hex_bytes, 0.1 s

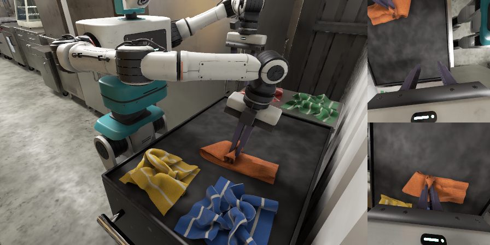R 154 389 469, -15 99 8, 84 17 -52, 7. L 211 275 752, -6 100 -7, -79 0 62, 57. Base. Camera 1382, 0 53 85, 100 0 0

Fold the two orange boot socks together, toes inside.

8058227F3800800800A788008008008008008008E8800800800
